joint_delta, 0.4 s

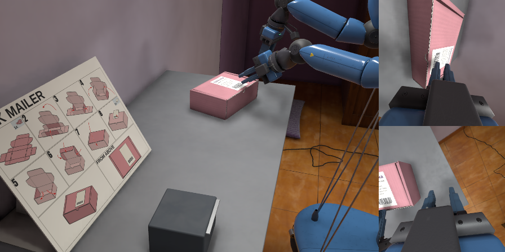R joints 22 -9 120 -3 -96 11, 398 -356 123, 22 -14 -97, -56 -83 0, 36. L joints -48 5 87 -20 -39 114, 488 -172 108, 69 -45 -57, 47 -32 82, 12. Torso joints 739. Base. Camera 629 1056 575, 3 -88 -47, -100 -4 1

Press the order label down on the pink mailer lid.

L524626392581394423500 B500500500
